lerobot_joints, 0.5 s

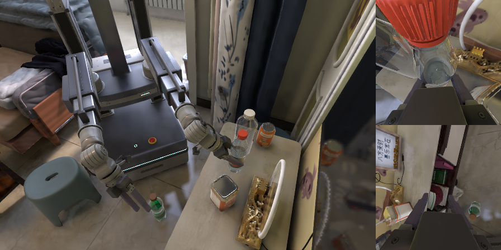R joints -2 61 56 21 -59 39, 686 -71 84, 50 33 -80, -51 -63 -58, 52. L joints 0 81 67 -41 -80 78, 640 322 98, 18 65 -74, 96 -27 -1, 53. Torso joints 220. Camera 1020 2 809, -64 21 -74, 36 93 -4
{"right_j1.pos": -2.3, "right_j2.pos": 60.8, "right_j3.pos": 55.9, "right_j4.pos": 21.0, "right_j5.pos": -59.0, "right_j6.pos": 38.8, "right_grip.pos": 65, "left_j1.pos": -0.2, "left_j2.pos": 80.6, "left_j3.pos": 66.5, "left_j4.pos": -41.1, "left_j5.pos": -79.9, "left_j6.pos": 78.2, "left_grip.pos": 67, "t1.pos": 220.5}

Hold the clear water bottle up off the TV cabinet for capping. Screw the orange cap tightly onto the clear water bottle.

{"right_j1.pos": -2.0, "right_j2.pos": 58.9, "right_j3.pos": 54.0, "right_j4.pos": 22.0, "right_j5.pos": -58.2, "right_j6.pos": 38.0, "right_grip.pos": 65, "left_j1.pos": -0.7, "left_j2.pos": 80.1, "left_j3.pos": 66.1, "left_j4.pos": -42.3, "left_j5.pos": -80.0, "left_j6.pos": 78.8, "left_grip.pos": 59, "t1.pos": 196.3}
